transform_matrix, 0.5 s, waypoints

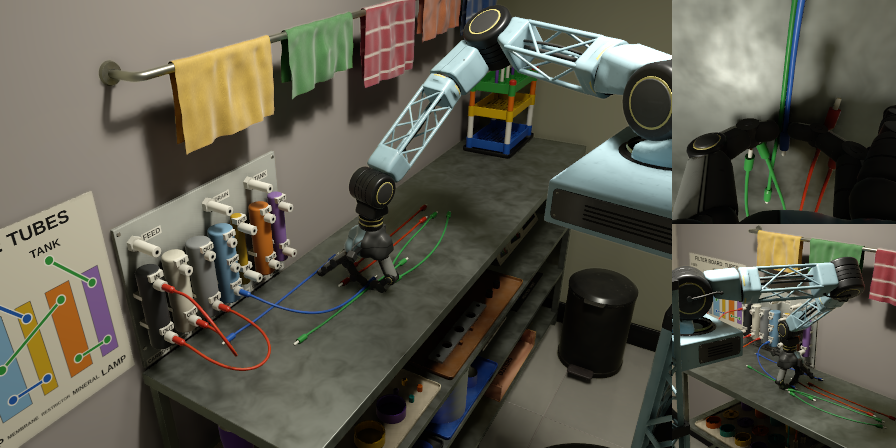R 629 177 4, 5 1 -100, 99 16 5, 10, tips 0 -18 158, 30 125 157, 0 15 160, -30 125 157. Base. Camera -221 1161 867, 62 -64 -46, -73 -68 -4
matrix: -0.158 0.986 0.049 0.629 0.987 0.157 0.013 0.177 0.005 0.051 -0.999 0.004; gripper: 0.010; thumb: 0.000 -0.018 0.158; index: 0.030 0.125 0.157; middle: 0.000 0.015 0.160; ring: -0.030 0.125 0.157
base: 0.000 0.000 0.000

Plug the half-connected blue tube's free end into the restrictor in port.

matrix: -0.158 0.986 0.051 0.630 0.987 0.157 0.012 0.177 0.004 0.053 -0.999 0.003; gripper: 0.000; thumb: 0.000 -0.015 0.158; index: 0.030 0.124 0.157; middle: 0.000 0.011 0.160
